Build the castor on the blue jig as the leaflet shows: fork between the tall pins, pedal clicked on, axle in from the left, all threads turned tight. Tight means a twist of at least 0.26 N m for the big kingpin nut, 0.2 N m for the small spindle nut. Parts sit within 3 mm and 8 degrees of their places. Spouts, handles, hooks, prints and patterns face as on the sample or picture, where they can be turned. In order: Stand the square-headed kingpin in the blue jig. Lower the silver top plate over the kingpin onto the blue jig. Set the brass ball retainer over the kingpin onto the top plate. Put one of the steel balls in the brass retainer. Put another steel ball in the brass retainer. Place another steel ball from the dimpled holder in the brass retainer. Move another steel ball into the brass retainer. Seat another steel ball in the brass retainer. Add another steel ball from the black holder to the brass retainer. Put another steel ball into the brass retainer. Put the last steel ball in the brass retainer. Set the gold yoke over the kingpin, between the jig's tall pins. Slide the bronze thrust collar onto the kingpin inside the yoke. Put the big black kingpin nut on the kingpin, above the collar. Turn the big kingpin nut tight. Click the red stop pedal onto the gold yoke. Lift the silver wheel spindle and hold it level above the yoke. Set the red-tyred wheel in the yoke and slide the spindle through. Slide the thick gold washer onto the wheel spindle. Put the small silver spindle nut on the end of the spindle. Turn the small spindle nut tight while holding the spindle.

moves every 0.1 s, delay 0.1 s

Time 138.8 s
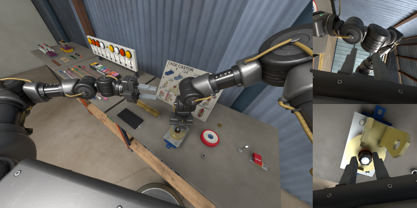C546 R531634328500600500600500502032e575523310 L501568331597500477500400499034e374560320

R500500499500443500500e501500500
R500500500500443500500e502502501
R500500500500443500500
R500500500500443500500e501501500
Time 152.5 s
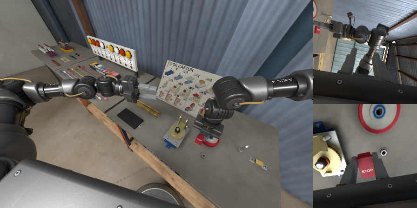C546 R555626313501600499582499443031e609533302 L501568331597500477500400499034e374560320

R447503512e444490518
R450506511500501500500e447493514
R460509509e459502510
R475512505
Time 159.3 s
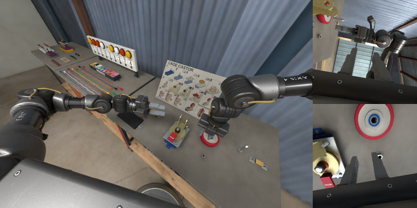C546 R565625313500600500583500444030e615529297 L511592329597500477500400499034e384574325

R556498490500497500500e543499462 L500500500
R556499490500497500500
R556499490
R556498490500498499500
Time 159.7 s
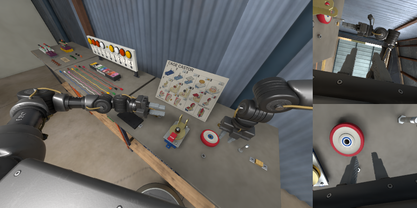C546 R588624309500600500585500448030e633528282 L511592329597500477500400499034e384574325

R554499490500497499500
R553502491500497500500e525505461
R543506492500498500500
R529510495
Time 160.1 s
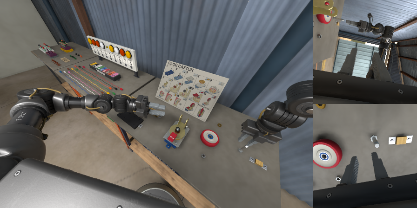C546 R611624305500600500587500451030e646531265 L511592329597500477500400499034e384574325

R514509498500499499500
R505505500
hold
hold
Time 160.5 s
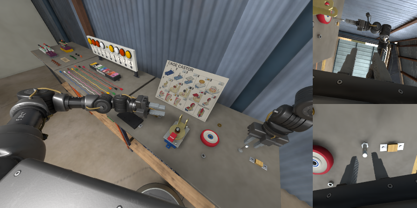C546 R616627304500600500588500452030e649533260 L511592329597500477500400499034e384574325

hold
R500504500
R500510500
R500517500
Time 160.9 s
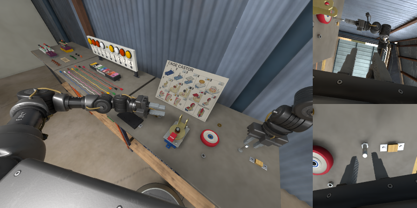C546 R616628304501600500588500452030e649534260 L511592329597500477500400499034e384574325

R500522499
R500520500500500501500
R500514500
R500506500500500500500
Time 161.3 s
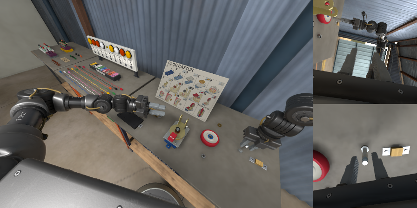C546 R616636304500600500588500452030e649538262 L511592329597500477500400499034e384574325

R500502500
hold
hold
hold
R500499499500500500479
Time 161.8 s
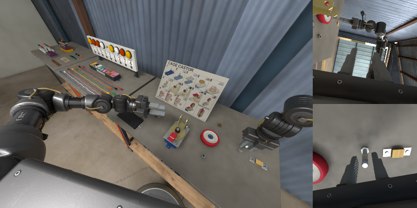C546 R616637304500600500588500452030e649539262 L511592329597500477500400499034e384574325

hold
hold
R500500500
hold
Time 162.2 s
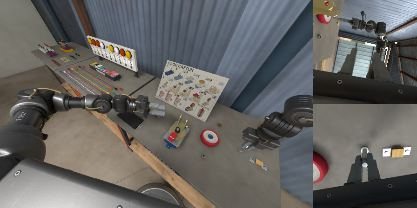C546 R616637304500600500588500452011e649539262 L511592329597500477500400499034e384574325

hold
R499496501500499501497
R497490501 L501500499
R487482503502495506500 L502500499
R470476507505487514500e505492487
R456474509508481521500e507497483
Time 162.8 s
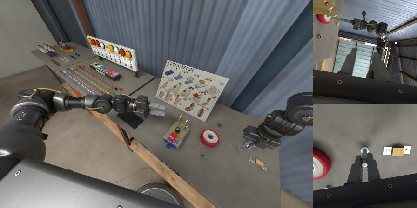C546 R614633305497600501589503454011e650538261 L511592329597500477500400499034e384574325

R449475511511479524500e508504483
R446478512513478525500e508509485
R445478513515478526500e506513489
R446477512517479525500e507516490
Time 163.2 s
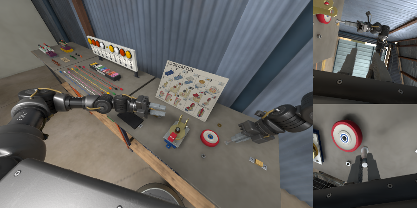C546 R594623309465593509592537484011e652538255 L511592329597500477500400499034e384574325

R446475512520480525500e505518493
R446475512522482525500e503519497
R447475511523484524500
R448475511525486524500
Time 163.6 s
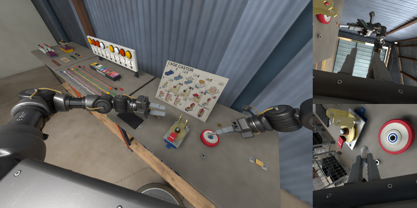C546 R572614314432572516573565522011e654545253 L511593329597500477500400499034e384574325

R448474512526487524500
R449475512527490523500
R449474511528492522500e490532520
R450475511528494522500e486533525
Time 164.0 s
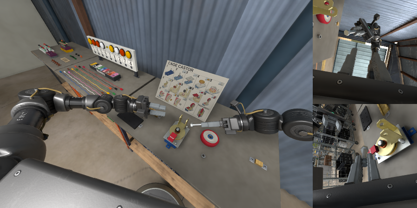C546 R551604319411539521544569557011e653556257 L511593329597500477500400499034e384574325

R451476511526496521500
R458482510520498516500
R469489507513500510500
R482494504506500505500
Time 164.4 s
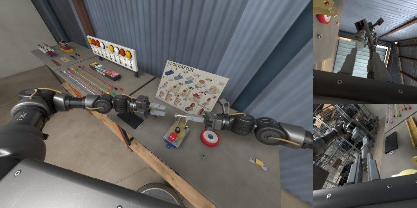C546 R532594323403506523522554581011e646568267 L511592329597500477500400499034e384574325

hold
hold
hold
L506500498
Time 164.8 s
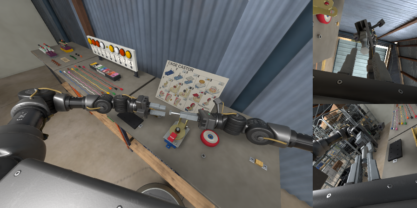C546 R528593324403501523520550584011e644571271 L511592329597500477500400499034e384574325

L512500496
L515500495500500499500
L514500496e511502507
L509500498
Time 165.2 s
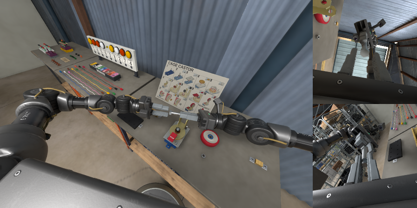C546 R528593324403501523520550584011e644571271 L515592328597500477499400499034e387576327

hold
hold
hold
L500500499500500500476
hold
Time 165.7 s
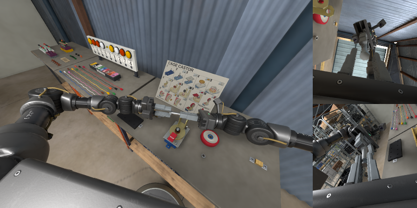C546 R528593324403501523520550584011e644572271 L518593327597499477499400499034e389576328

hold
hold
L500499500
hold
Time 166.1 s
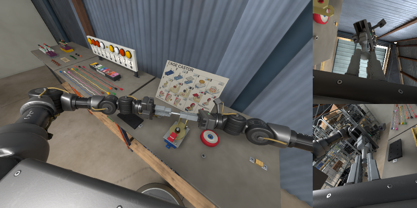C546 R528593324403501523520550584011e644572271 L518592327597499477499400499018e389576328

hold
hold
R500500499500500500523 L500500500
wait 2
R500500500
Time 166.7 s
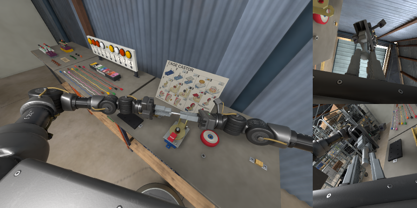C546 R528593324403500523520550584029e644572270 L518593327597499477499400499018e389576328

hold
hold
R504500499 L496500501
R511500497 L490500502
R523506495500500495540 L487505509500502500500
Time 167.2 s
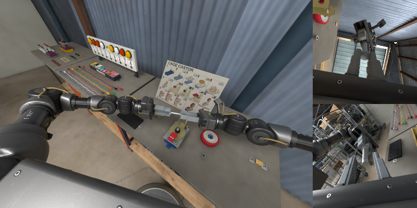C546 R529593324403500523520550584034e644571270 L517593327597499477499400499018e389575328

R534515494499500485540 L488515520500507500500
R539525496497500475540e515461483 L494525530500512500500
R538533499496499467540 L502531535500515500500
R535537501495498463540 L507534536500515501500
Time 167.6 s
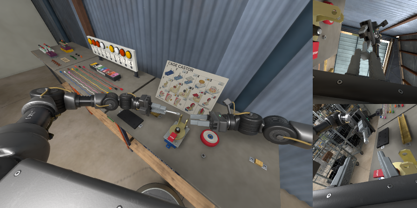C546 R542600322406525523532546583061e649563263 L513600337594499466499400499018e390576329

R534537501495498462540 L508534536500515501500
R534536499494497462527 L509533533500515500500
R535535499494497461500e479458530 L512533530500514500500
R536534499494496461500e470459537 L514528521500511501500
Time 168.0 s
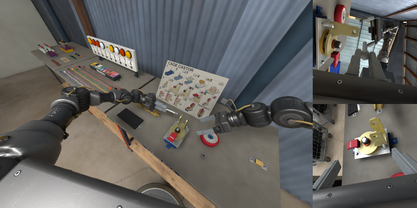C546 R556615322430570516550530581110e648547267 L516614351584499446499400500018e410581337

R537533500493496461500e463465542 L514519509500507501500
R537533499493496462500e457471544 L509510500
R536533498493496463500 L504504498500501500500
R530530499494496469500
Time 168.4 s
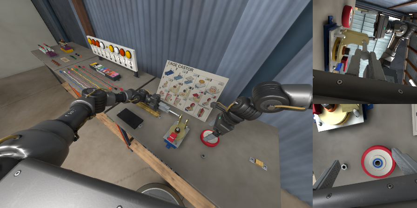C546 R572629322475597506556509582110e634533282 L521621354579500439500400500018e428585339

R519525500496497479500
R510518500498498489500e485511516
Re494509507
hold
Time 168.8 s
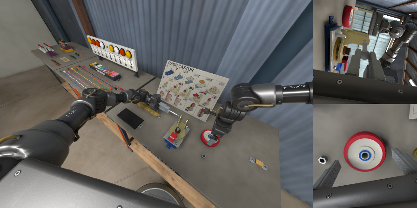C546 R579638321500600500554500584110e622533293 L521621354579500439500400500018e429585339

R499500499500500500500
hold
hold
hold
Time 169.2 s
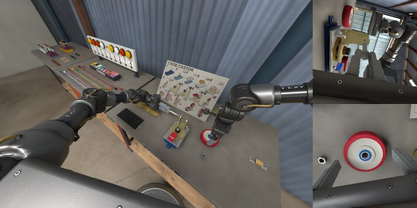C546 R579638321500600500554500584110e622533294 L521621354579500439500400500018e429585339

R500504500
R500509500
R499517500
R499522500e501522504
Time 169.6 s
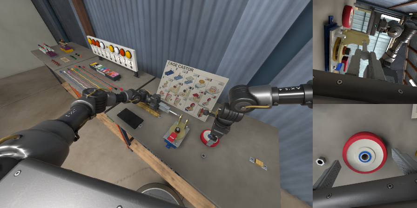C546 R579640322500600500554500584110e621535295 L521621354579500439500400500018e428585339

R500520500e503523502
R501514500e504519500
R500506500
hold
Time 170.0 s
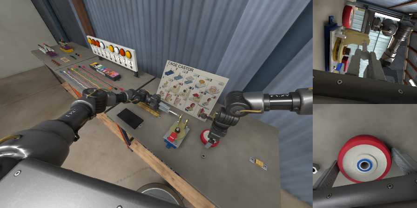C546 R579648322500600500554500584110e622543296 L521621354579500439500400500018e428585339

hold
hold
R500500500
R500500500500500500479
hold
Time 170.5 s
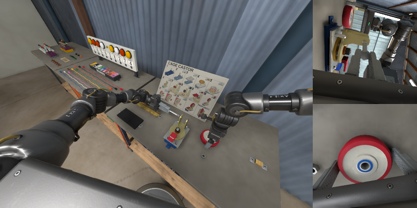C546 R579648322500600500554500584110e622544296 L521621354579500439500400500018e429585339

hold
hold
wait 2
R499495500500500501500
R498488500501500502500
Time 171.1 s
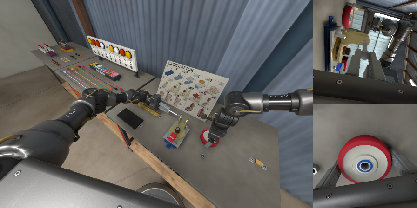C546 R579648322500600500554500584098e622544296 L521621354579500439500400500018e429585339

R491477504506499507500
R479465510513498517500
R469459514520497525500
R465458516523496528500
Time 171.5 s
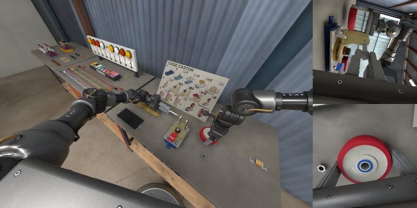C546 R575640323489599509553498585098e629540290 L521621354579500439500400500018e429585339

R464459517525496529500
R463458518526496530500e532527460
R464457518526497529500
R465456517527497529500
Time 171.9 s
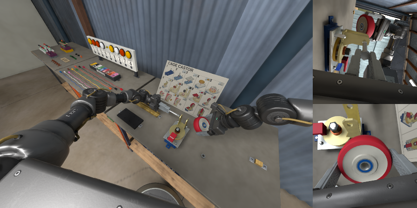C546 R560623330451579538550490586098e643547274 L521621354579500439500400500018e428586339

R466456515527498529500
R468455515527498529500
R470464514526499527500
R473479513524500525500e486556504
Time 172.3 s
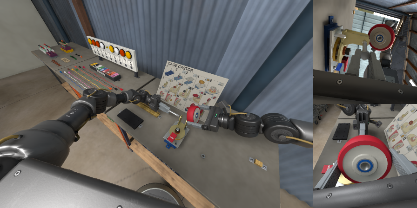C546 R546606337426536557553480582098e648564265 L521622354579500439500400500018e429586339

R480497509519500520500e483551507
R491511504
R497514501
hold
